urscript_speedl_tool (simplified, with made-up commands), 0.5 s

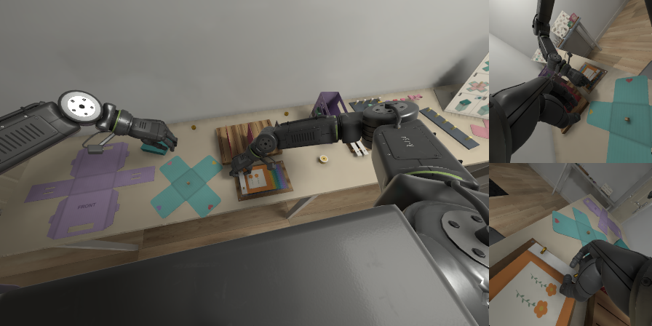R -13 591 282, 2 100 -6, -97 0 -22, 8, tips 15 25 90, 15 53 91, 5 38 53, -9 35 47, -18 35 43. L -237 414 293, 12 98 13, -99 12 -4, 11, tips 12 -28 105, 20 -51 106, 5 -51 105, -8 -34 55, -18 -33 50. Base. Head -12 60. Camera 1419, 0 87 50, 100 0 0

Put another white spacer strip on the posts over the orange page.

right: speedl(in_tool([0.000, 0.000, 0.000, 0.00, 0.00, 0.00]), a=5)
right: rq_move(255)
right: set_thumb([-0.003, 0.001, 0.001])
right: set_index([0.000, 0.000, 0.000])
right: set_middle([0.000, 0.000, 0.000])
right: set_ring([0.000, 0.000, 0.000])
right: set_little([0.000, 0.000, 0.000])
left: speedl(in_tool([0.000, 0.000, 0.000, 0.00, 0.00, 0.00]), a=5)
left: rq_move(219)
left: set_thumb([0.000, 0.000, 0.000])
left: set_index([0.000, 0.000, 0.000])
left: set_middle([0.000, 0.000, 0.000])
left: set_ring([0.000, 0.000, 0.000])
left: set_little([0.000, 0.000, 0.000])
set_base([0.000, 0.000, 0.000])
set_head([0.00, 0.00])
